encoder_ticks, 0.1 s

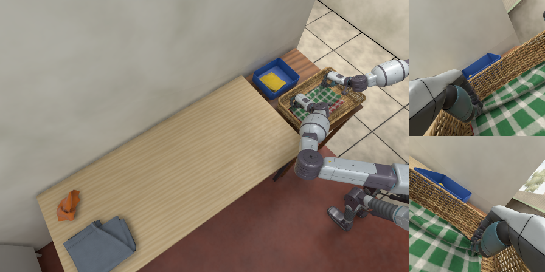R joints 116 45 -108 109 21 -60 92, 820 -136 8, 29 0 -96, 96 0 29, 0, tips 23 48 154, 31 65 155, 6 60 153. L joints 114 47 -105 110 20 -60 91, 812 149 9, 30 0 -95, -95 0 -30, 0, tips 20 -49 153, 29 -59 154, 6 -64 155. Torso joints 377. Base. Camera 352 1139 1500, 38 -22 -90, -56 -82 -4
3371,2558,823,3285,2283,1367,3100,0,23,48,154,31,65,155,6,60,153,3344,2584,856,3301,2272,1361,3078,0,20,-49,153,29,-59,154,6,-64,155,377,0,0,2048

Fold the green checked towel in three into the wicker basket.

3367,2557,826,3282,2270,1368,3105,11,22,39,153,29,78,155,6,75,154,3341,2582,857,3297,2261,1362,3081,12,21,-39,153,30,-76,155,6,-78,154,377,0,0,2048
